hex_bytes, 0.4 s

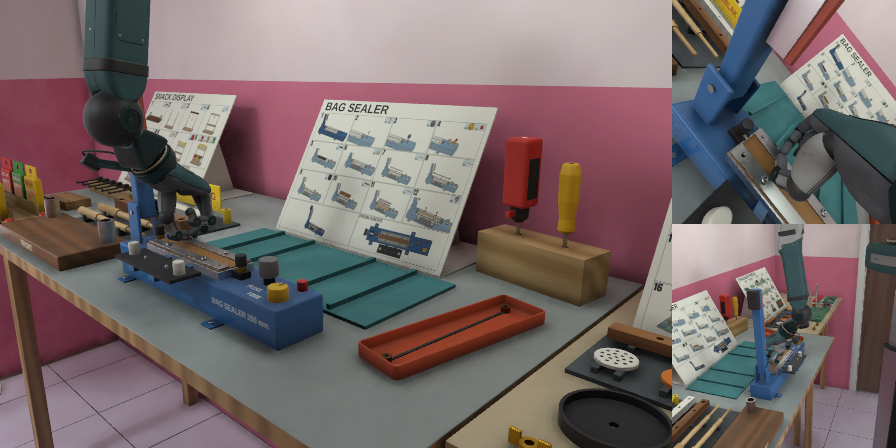R -231 268 888, 6 100 1, 56 -4 83, 0, tips 19 36 106, 19 55 109, 7 44 70. Base. Camera 1138, 0 26 96, 100 1 0

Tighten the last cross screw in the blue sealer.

800800800800800800F6C7AB7BD81383684E814800800800800800800
